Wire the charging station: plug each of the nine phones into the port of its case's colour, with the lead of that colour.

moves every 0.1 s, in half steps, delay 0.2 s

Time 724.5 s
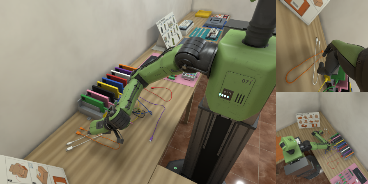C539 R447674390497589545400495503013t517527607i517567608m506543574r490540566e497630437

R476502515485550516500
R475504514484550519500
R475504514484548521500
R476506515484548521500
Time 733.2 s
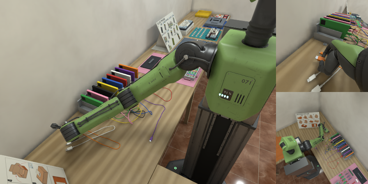C539 R412687400459590514532500595003t518533606i518559608m507544566r490542559e486634409

R537482480501464508500t501510495i502489494
R533484481500462506500t501512494i502487493m500501499
R531486480500462506500t502514493i503486492
R527488481498462507500t502516492i504484491
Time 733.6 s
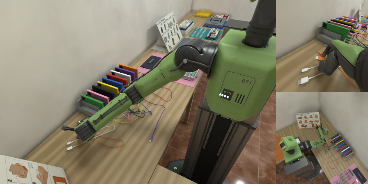C539 R420683395452588502503499600003t518533606i518559608m507545564r490543556e493635422

R524490485498462507500t501512494i502488493m500500499r500501499
R524490485500462504500t501510496i502490495
R524490485500462504500t501508496i502491496
R524492485500462504500
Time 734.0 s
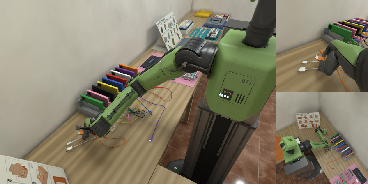C539 R425680392449586490479499598003t518533606i518558608m507545563r490543556e496632433

R524492485501462502500
R525494482503462501500
R527494481502462499500
R529494481502462499500
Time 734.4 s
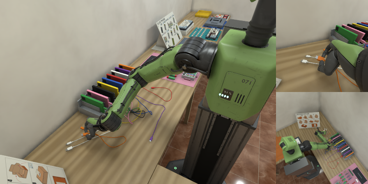C539 R430678388452585476454498589004t518533606i519559608m507545562r490544555e497625443

R529492481504462499500
R531494480503462497500
R533496479505462496500
R535496478505462496500
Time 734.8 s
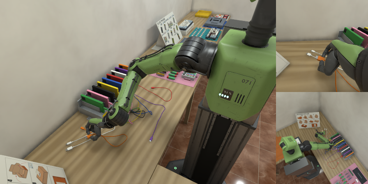C539 R436677384461586466431497573004t518533606i519559608m507545562r490544555e495615449

R536496476504462494500
R541494472504462494500
R547492465502462493500
R554488461499462492500
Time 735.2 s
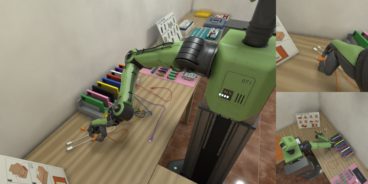C539 R444676379474588460414498551004t518533606i519559608m507545562r490544555e490605452

R557484457498462490500
R560480454498462490500
R560478450496464491500t500509495i501490494
R562472445489468487500t500508496i501491495
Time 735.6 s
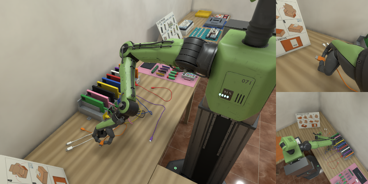C539 R455673371490589455403503526004t518533606i519559608m507545562r490544555e484594450

R567468439483472483500
R567462434482474479500
R565456433480474482500
R559448431477472485500
